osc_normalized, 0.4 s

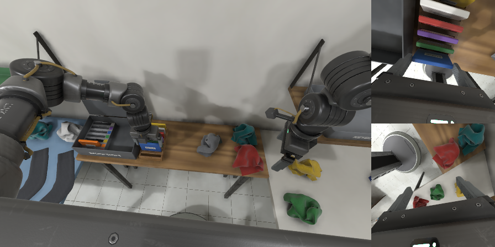R 380 -270 302, 0 0 -100, 94 -34 0, 110. L 467 214 109, 0 0 -100, 0 -100 0, 99. Base. Head 6 54. Camera 123 7 779, 58 6 -81, 10 -99 0

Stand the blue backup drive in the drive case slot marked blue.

[0.000, 0.000, 0.000, 0.000, 0.000, 0.000, -1.00, 0.012, 0.115, 0.317, 0.000, 0.000, 0.000, -0.60, 0.000, 0.000, 0.000, 0.000, 0.000]
